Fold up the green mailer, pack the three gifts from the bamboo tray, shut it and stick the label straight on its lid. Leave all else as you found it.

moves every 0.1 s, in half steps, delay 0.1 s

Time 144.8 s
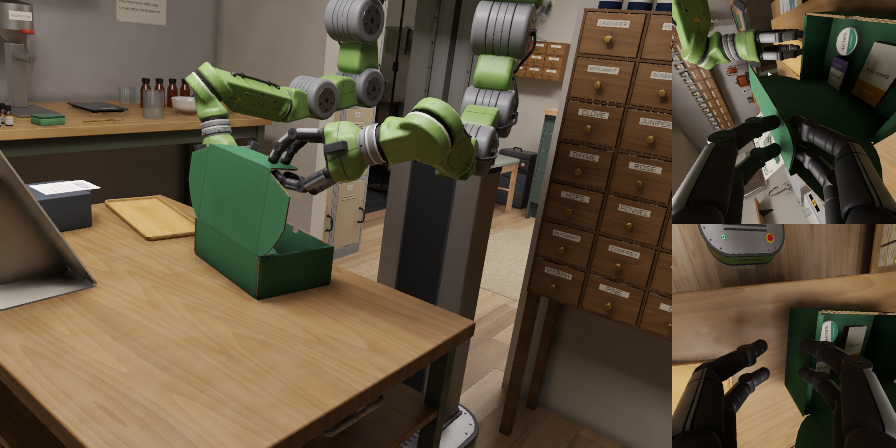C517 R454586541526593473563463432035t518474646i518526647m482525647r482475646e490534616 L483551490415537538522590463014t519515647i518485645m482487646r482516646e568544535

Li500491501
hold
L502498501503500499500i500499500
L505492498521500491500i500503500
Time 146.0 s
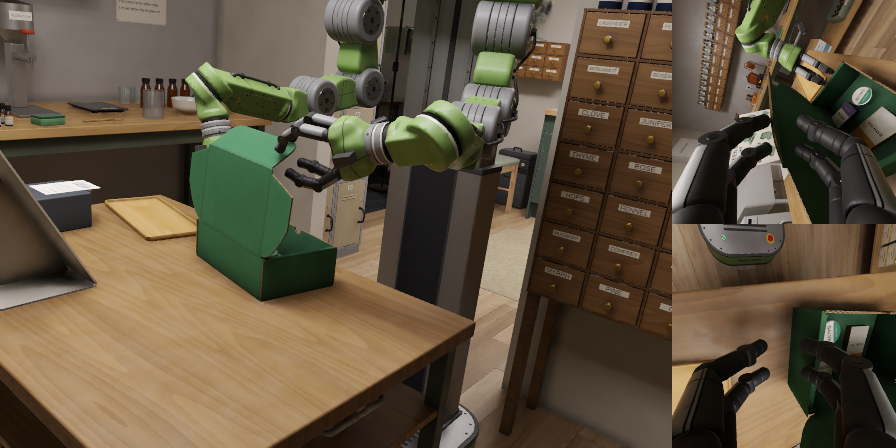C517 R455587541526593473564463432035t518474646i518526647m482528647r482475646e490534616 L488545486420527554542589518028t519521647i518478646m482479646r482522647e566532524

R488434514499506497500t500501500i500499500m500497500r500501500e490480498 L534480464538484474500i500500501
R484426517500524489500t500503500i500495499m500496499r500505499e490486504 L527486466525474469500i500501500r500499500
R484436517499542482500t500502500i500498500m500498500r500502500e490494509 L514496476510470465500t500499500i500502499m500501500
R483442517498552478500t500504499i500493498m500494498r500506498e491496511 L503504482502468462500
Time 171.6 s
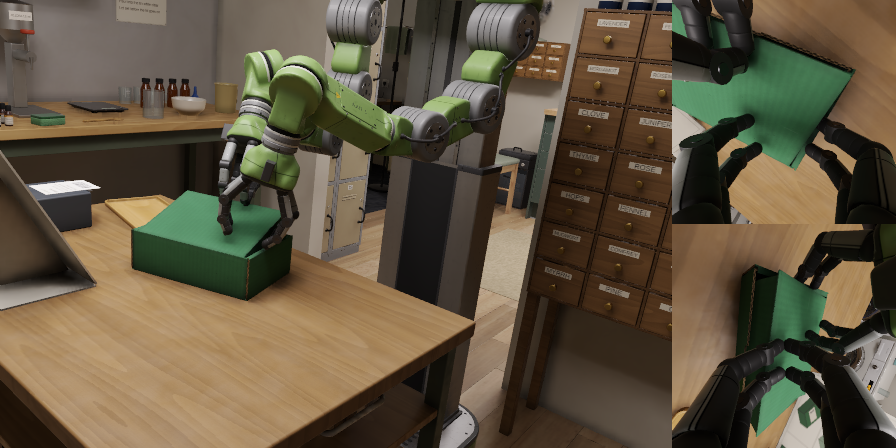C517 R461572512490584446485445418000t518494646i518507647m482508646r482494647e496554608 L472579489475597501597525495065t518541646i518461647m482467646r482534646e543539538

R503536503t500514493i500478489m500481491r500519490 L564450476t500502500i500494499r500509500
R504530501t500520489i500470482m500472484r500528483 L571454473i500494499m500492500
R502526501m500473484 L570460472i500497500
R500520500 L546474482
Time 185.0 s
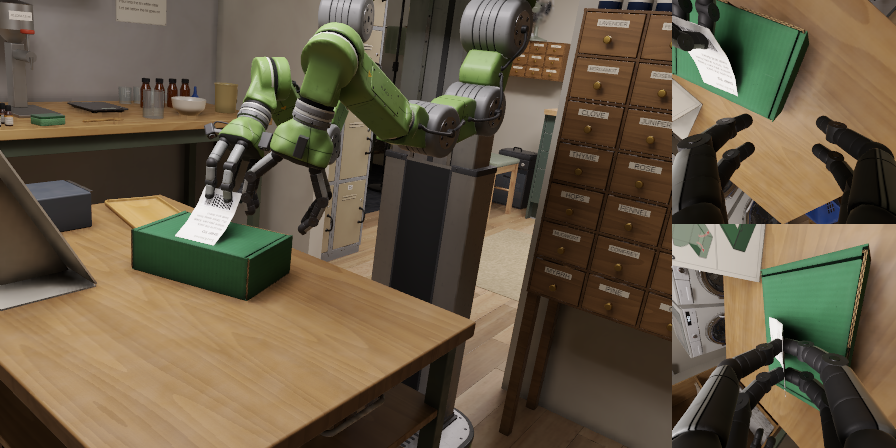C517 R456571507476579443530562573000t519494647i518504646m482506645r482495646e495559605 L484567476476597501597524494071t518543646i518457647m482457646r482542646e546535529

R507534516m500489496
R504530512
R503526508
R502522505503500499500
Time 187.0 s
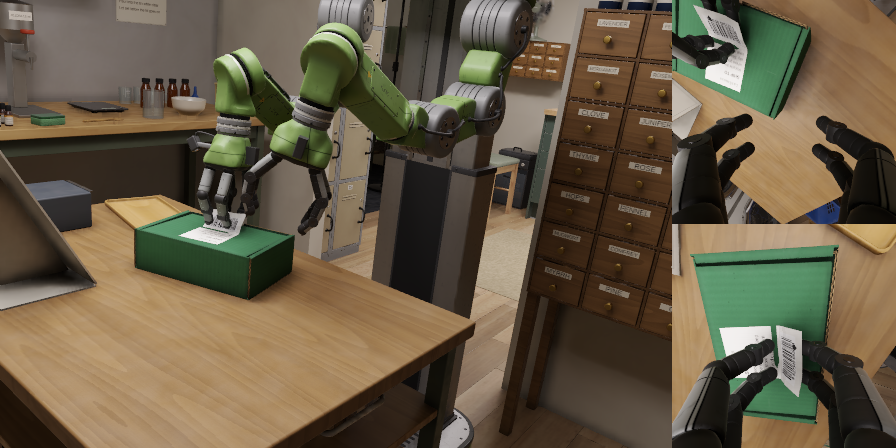C517 R457581509495599488538513592021t519482647i518519646m482519646r482483647e486543584 L484567476476597501597524494071t518543646i518457647m482457646r482542646e546535529

Ri500504500
hold
Ri500500501
hold
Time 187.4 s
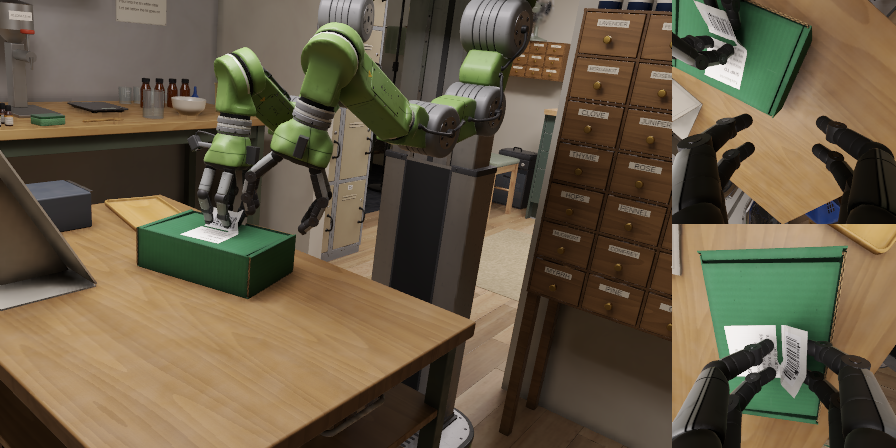C517 R457581509495599488538513592025t519482647i518523646m482519647r482482647e487543584 L484567476476597501597524494071t518543646i518457647m482457646r482542646e546535530

R499500502503500499500i500499500m500499499r500499500
R498502499516500493500i500497500
R499504497529500488500t500498500m500501499r500498500
R499504497531500487500
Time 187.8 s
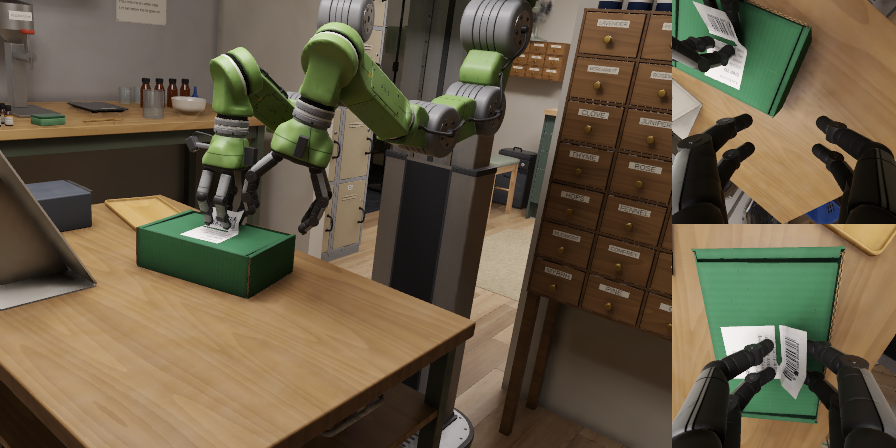C517 R457581509498600495538505592024t519482647i518521647m482518646r482482647e486541582 L484567476476597501597524494071t518543646i518457647m482457646r482542646e546535529

R500504500528500490500t500497500i500501500m500503500r500497500
R502500505516500493500t500497500i500502500m500504501r500497500
R504498510t500497500i500503500m500504501r500496500
R504498512t500494500i500504500m500507500r500494500
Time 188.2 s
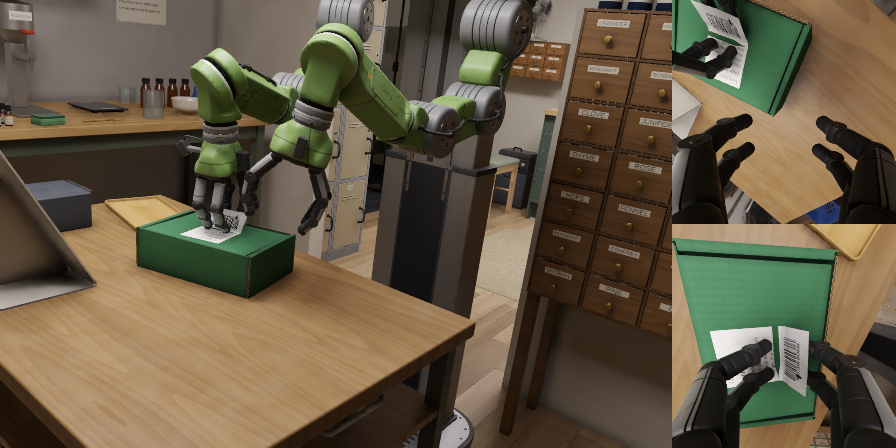C517 R457582508505599512538488592025t519480646i518521647m482520646r482480646e482531573 L484567476476597501597524494071t518543646i518457647m482457646r482542646e546535530

R504498512i500502500m500507500
R503498510497500501500t500491500i500505500m500511500r500491500
R503500510t500493501i500503500
R503498508t500495500i500506500r500494500
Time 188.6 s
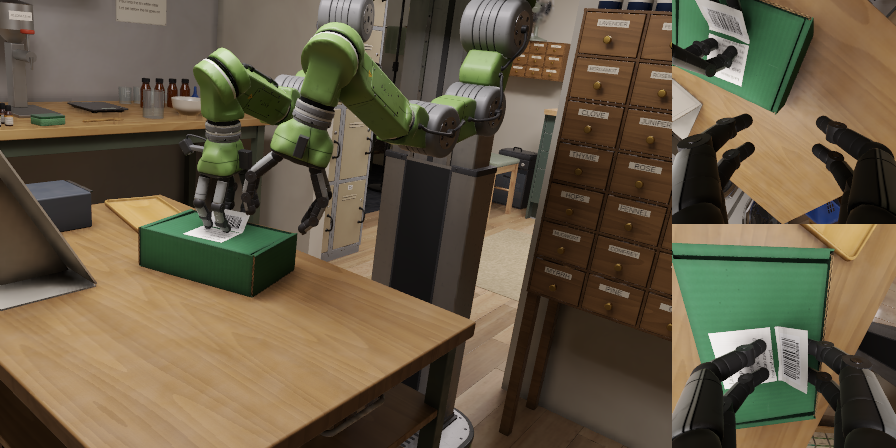C517 R457582510504599510538489592038t518472646i518526647m482529646r482473646e483532575 L484567476476597501597524494071t518543646i518457647m482457646r482542646e546535530

R503498508t500495500i500505500m500502500r500495500
R503500508t500494500i500505500m500502500
R503498508497500501500t500496501i500504500r500497501
R501494503495500502500r500497501
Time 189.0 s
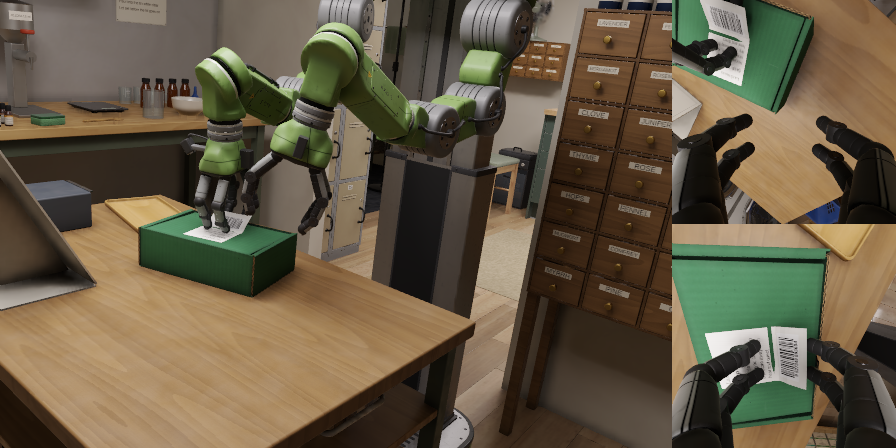C517 R458581511504599510538489592049t518466646i518531647m482532646r482467646e483533576 L484567476476597501597524494071t518543646i518457647m482457646r482542646e546535530

R498488495492500503500
R494484487490500504500t500501500r500499500
R493484484487500506500r500501500
R496488490
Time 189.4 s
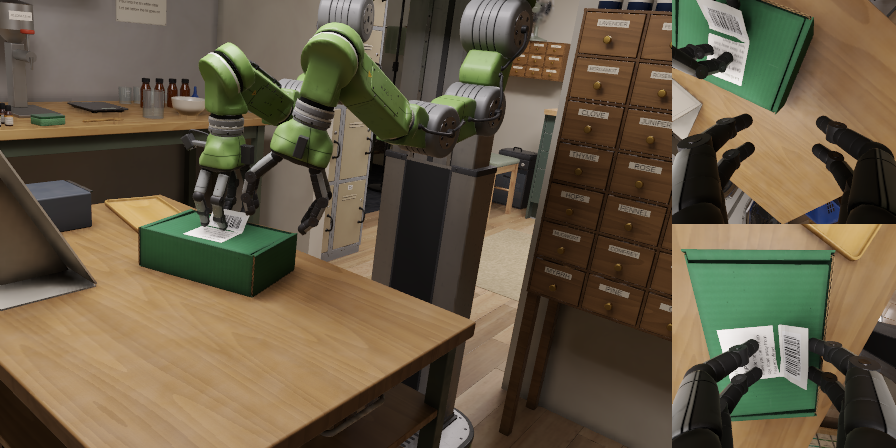C517 R457579509501600504539496592052t518465647i518533647m482533646r482465647e484534577 L484567476476597501597524494071t518543646i518457647m482457646r482542646e546535530

Rt500501500
hold
hold
hold
R508502518
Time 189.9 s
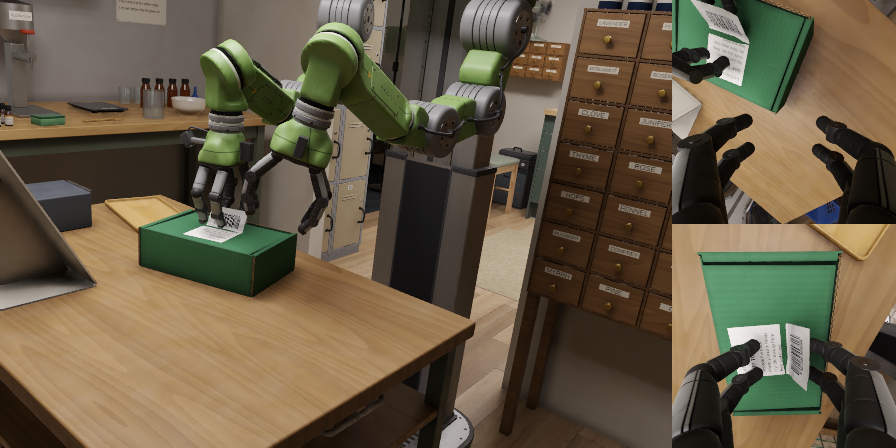C517 R456578508500600501539499592051t518466647i518533647m482533646r482466647e484535577 L484567476476597501597524494071t518543646i518457647m482457646r482542646e546535530

R516506535497502501500
R520508541
R519506538
R515506532500500500500
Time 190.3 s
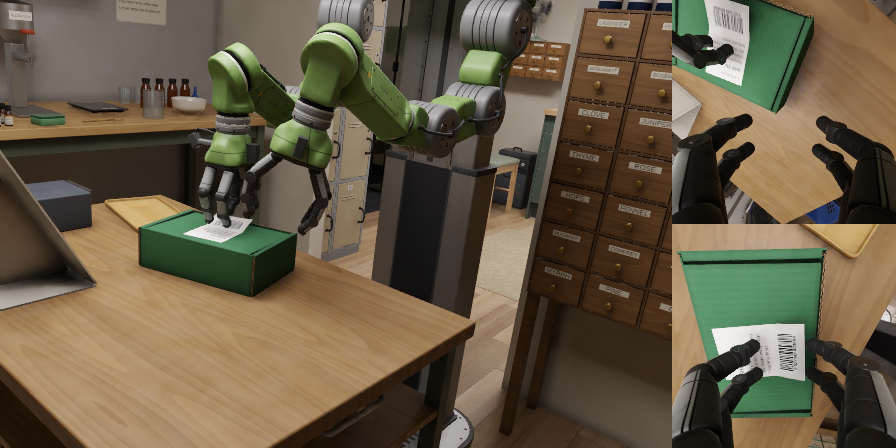C517 R459580513500600500539500592051t518466647i518533647m482533646r482466647e486538583 L484567476476597501597524494071t518543646i518457647m482457646r482542646e546535530

R513504527
R509502525
R508500523
R510500523
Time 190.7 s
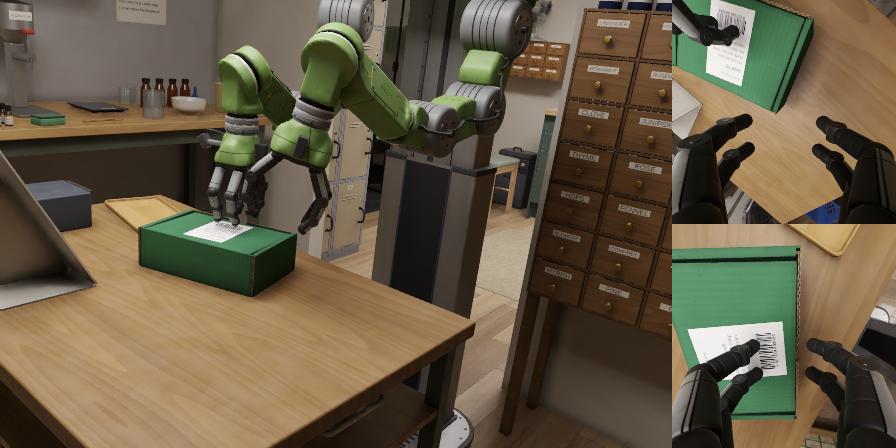C517 R461581519500600500539501592051t518466647i518533647m482533646r482466647e488541588 L484567476476597501597524494071t518543646i518457647m482457646r482542646e546535529

R510502523e508498518 Le499502497
R507506516e506498511
R503508508e501500503
R501506503e499502497
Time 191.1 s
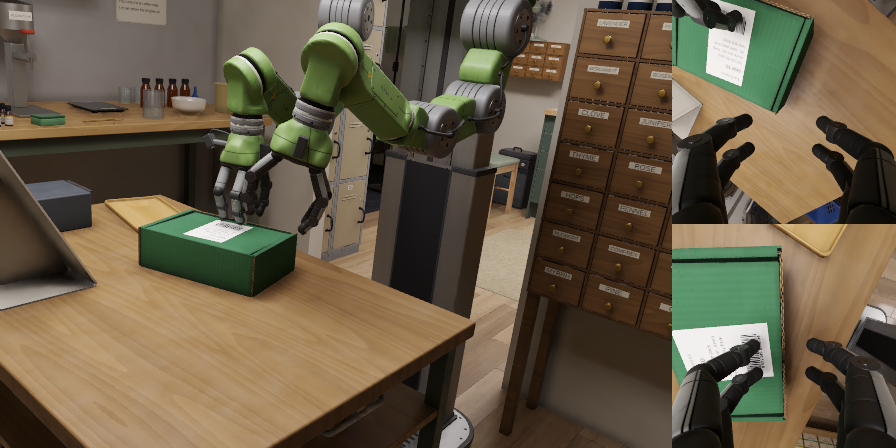C517 R463581523500600500539500592051t518466647i518533647m482533646r482466647e490542592 L484567476476597501597524494071t518543646i518457647m482457646r482542646e546535529

R499500502e499496497 Le499502497
R498488499
R500476500
R500480500
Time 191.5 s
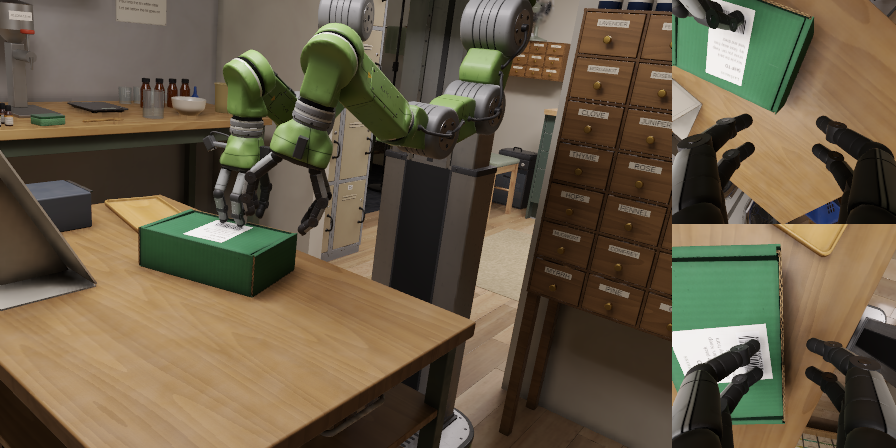C517 R463582522500600500539500592051t518466647i518533647m482533646r482466647e490541592 L484567476476597501597524494071t518543646i518457647m482457646r482542646e546536529

hold
R501498503
hold
R501498498t500502499i500499499m500499500r500502499
R493500484t500501500i500499500r500501500
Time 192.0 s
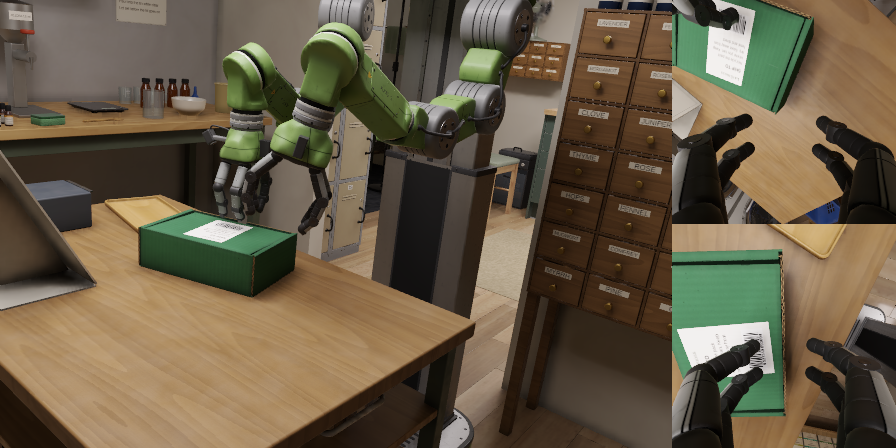C517 R463579522500600500539500592051t518466647i518533647m482533646r482466647e489539591 L484567476476597501597524494071t518543646i518457647m482457646r482542646e546536529

R487502469t500502500i500499500m500498500r500502500
R483502463t500504499i500495499m500495499r500505499
R483504461t500502500i500498500m500498500r500502500
R483502461t500504499i500495499m500495499r500505499
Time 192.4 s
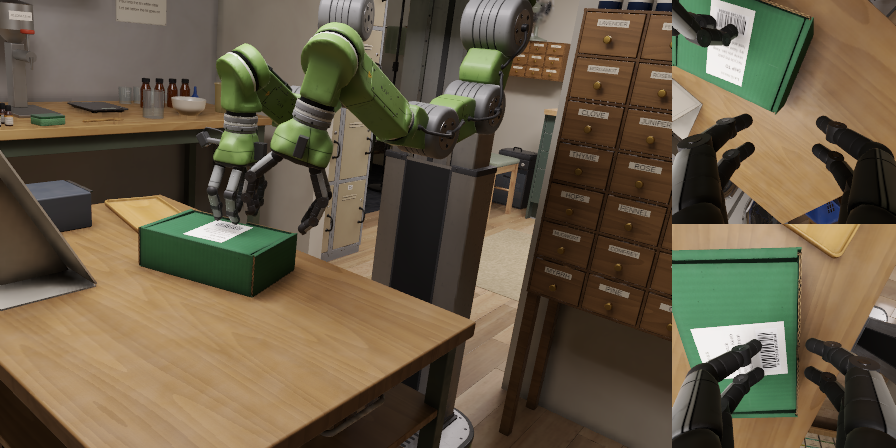C517 R461580517500600500539500592047t518469646i518531646m482531646r482469646e487538586 L484567476476597501597524494071t518543646i518457647m482457646r482542646e546536529

R484502464t500499501i500501501m500501501r500499501
R490506477
R494510489t500499501i500501501m500502501r500499501
R493500486
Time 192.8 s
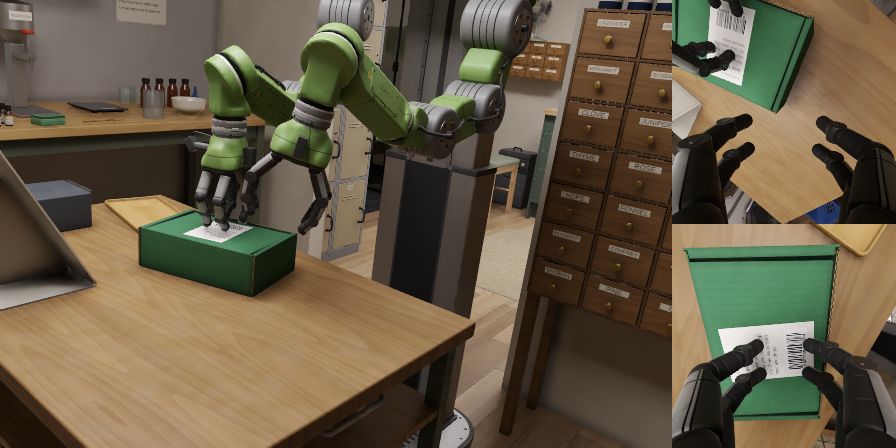C517 R457581509500600500539500592044t518470647i518530647m482530646r482470647e485535579 L484567476476597501597524494071t518543646i518457647m482457646r482542646e546536529

R490486477
R488488471
R489500474
R493508484
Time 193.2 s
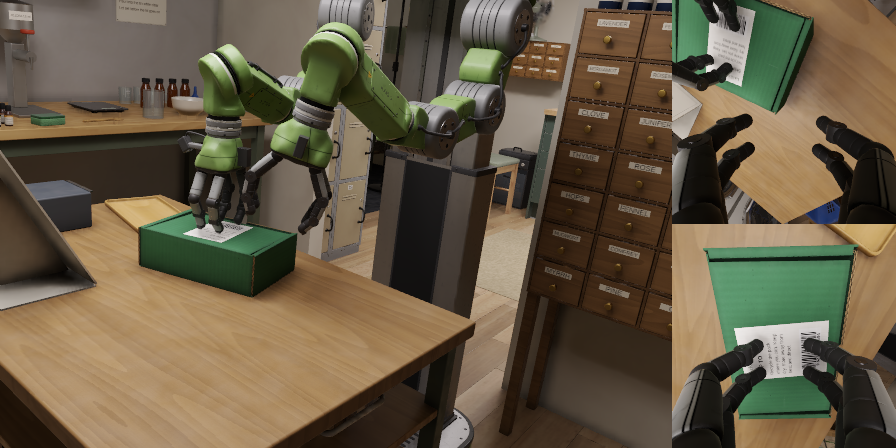C517 R455580504500600500539500592044t518470647i518530647m482530647r482470647e483532575 L484567476476597501597524494071t518543646i518457647m482457646r482542646e546536529

R497510497
R501506503
Rr500499500
R502502505500502500500
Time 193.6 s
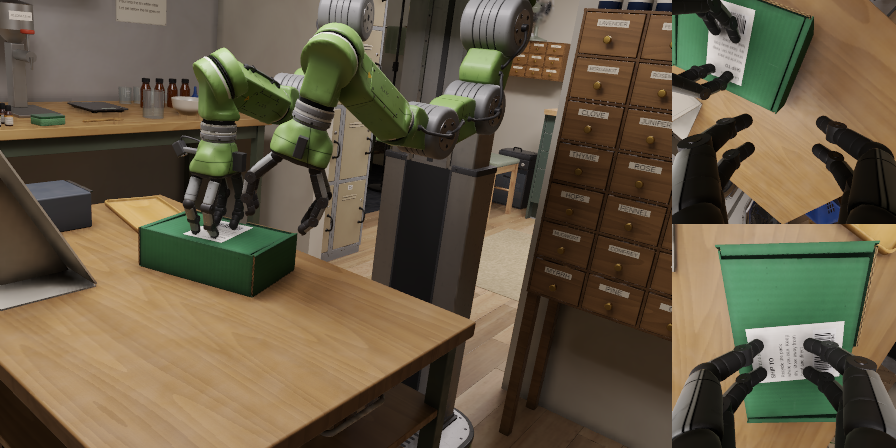C517 R454582502500600500539500592044t518470647i518530647m482530647r482471647e482531573 L484567476476597501597524494071t518543646i518457647m482457646r482542646e546536529

Rr500499500
hold
R500498504
R496478511497500501500t500500499
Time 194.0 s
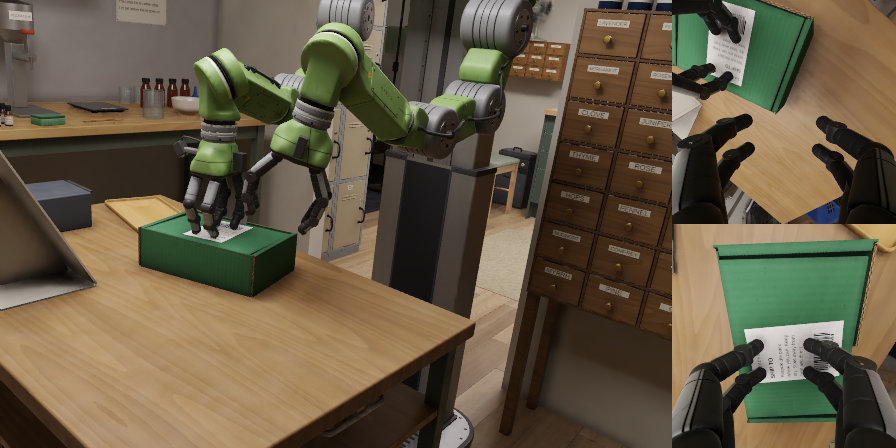C517 R454582502500600499540501592043t518470647i518530647m482530647r482471647e482531574 L484567476476597501597524494071t518543646i518457647m482457646r482542646e546536529

R487454521495500502500r500499500
R476440538490500504500
R466438553484500507500
R459438563482500508500
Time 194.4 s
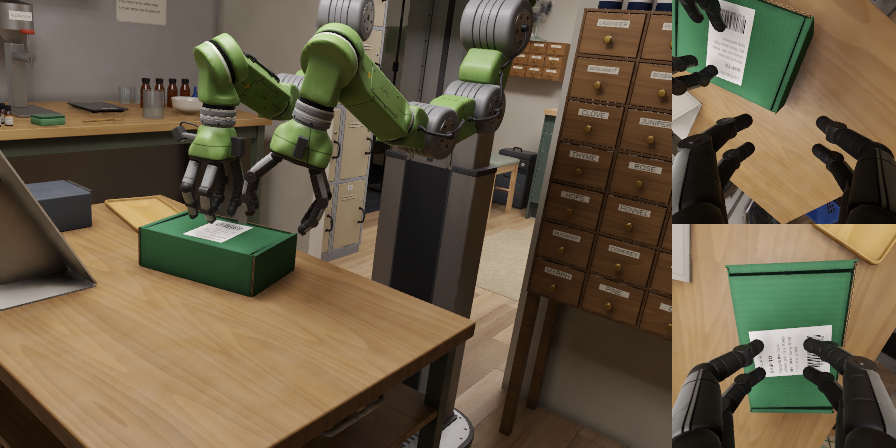C517 R452575505498600495540505591043t518470646i518530647m482530647r482470647e482532577 L484567476476597501597524494071t518543646i518457647m482457646r482542646e546536529

R458440561482500508500
R474462539r500501500
hold
R499498502
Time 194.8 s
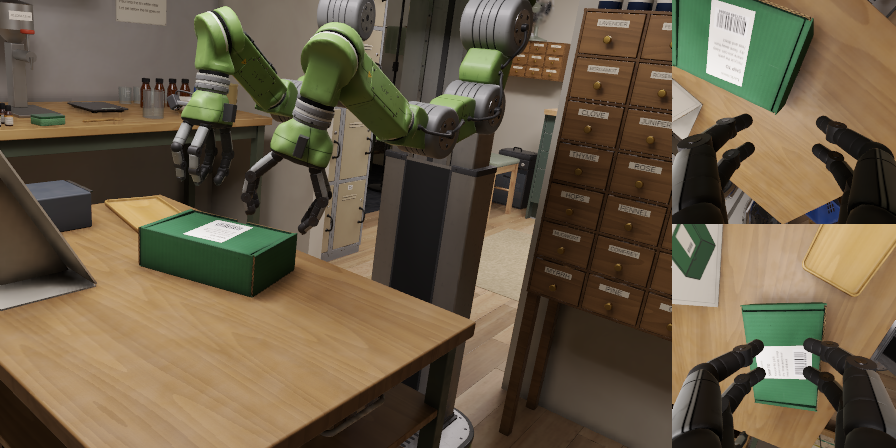C517 R444564516493598483539518590043t518470646i518530647m482530647r482470647e481535588 L484567476476597501597524494071t518543646i518457647m482457646r482542646e546536529

hold
hold
R503498503
hold
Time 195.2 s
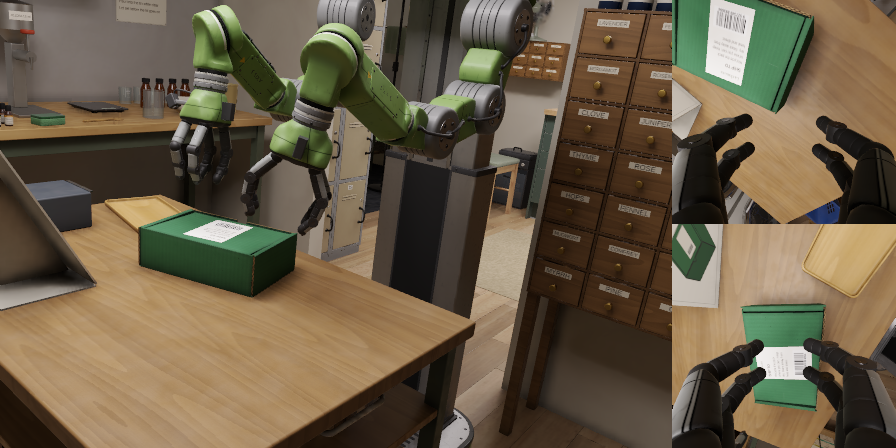C517 R444564516493599484539517590043t518470646i518530647m482530647r482470647e481534588 L484567476476597501597524494071t518543646i518457647m482457646r482542646e546536529

hold
hold
hold
hold
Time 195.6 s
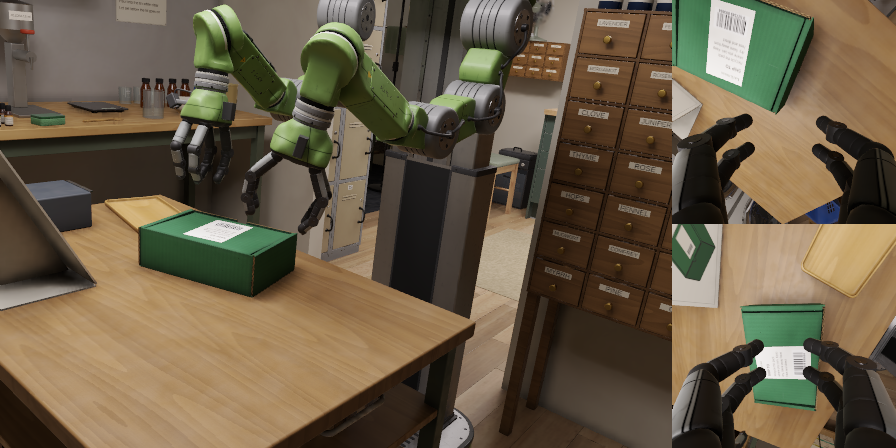C517 R444563516493599484539517590043t518470646i518530647m482530647r482470647e481534588 L484567476476597501597524494071t518543646i518457647m482457646r482542646e546536529

hold
hold
hold
hold
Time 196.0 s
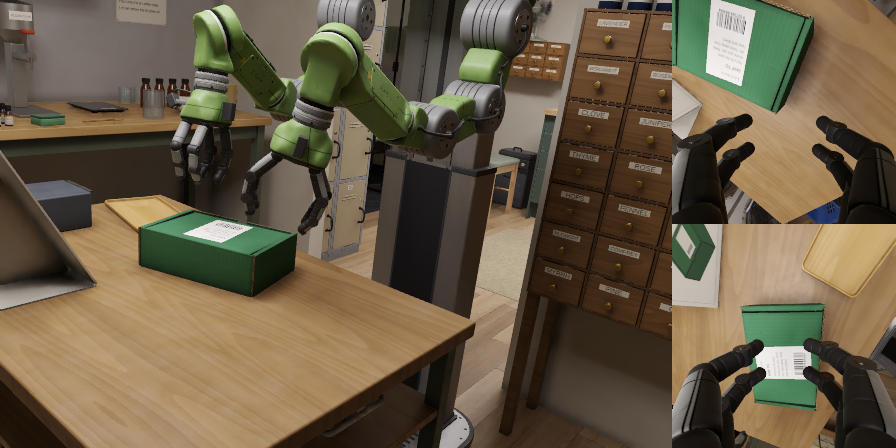C517 R444563516493599484539517590043t518470646i518530647m482530647r482470647e481534588 L484567476476597501597524494071t518543646i518457647m482457646r482542646e546536529

hold
hold
hold
hold
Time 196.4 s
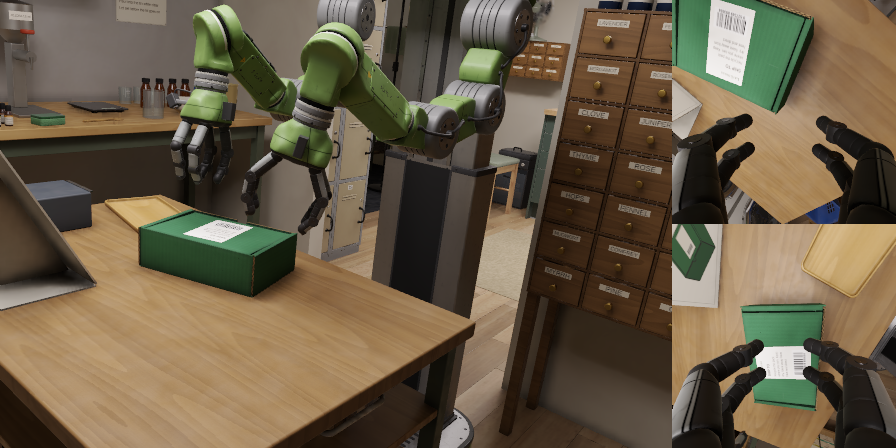C517 R444563516493599484539517590043t518470646i518530647m482530647r482470647e481534588 L484567476476597501597524494071t518543646i518457647m482457646r482542646e546536529

done
